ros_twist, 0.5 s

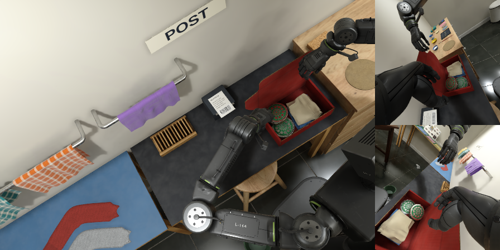R 423 -253 324, 1 2 -100, 31 95 2, 31, tips 12 18 104, 18 61 105, 3 61 105, -10 62 102, -24 62 92. L 407 19 336, 0 -3 -100, -14 99 -3, 43, tips 13 -12 104, 18 -67 105, 3 -68 105, -11 -68 102, -23 -69 92. Base. Camera 138 340 1502, 38 -10 -92, -67 -72 -19

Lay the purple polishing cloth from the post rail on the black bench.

right_twist: {linear: {x: 0.017, y: 0.082, z: 0.045}, angular: {x: 0.18, y: -0.05, z: -0.29}}
right_gripper: {position: 0.036}
right_thumb: {thumb_x: 0.002, thumb_y: -0.006, thumb_z: 0.000}
right_index: {index_x: 0.000, index_y: 0.006, index_z: 0.000}
right_middle: {middle_x: 0.000, middle_y: 0.004, middle_z: 0.000}
right_ring: {ring_x: 0.000, ring_y: 0.004, ring_z: 0.000}
right_little: {little_x: 0.002, little_y: 0.009, little_z: 0.000}
left_twist: {linear: {x: 0.045, y: 0.101, z: 0.033}, angular: {x: -0.18, y: -0.16, z: 0.27}}
left_gripper: {position: 0.047}
left_thumb: {thumb_x: 0.000, thumb_y: 0.006, thumb_z: 0.000}
left_index: {index_x: 0.000, index_y: -0.002, index_z: 0.000}
left_middle: {middle_x: 0.000, middle_y: -0.003, middle_z: 0.000}
left_ring: {ring_x: 0.000, ring_y: -0.002, ring_z: 0.000}
left_little: {little_x: 0.000, little_y: -0.005, little_z: 0.000}
cmd_vel: {linear: {x: 0.000, y: 0.000}, angular: {z: 0.000}}
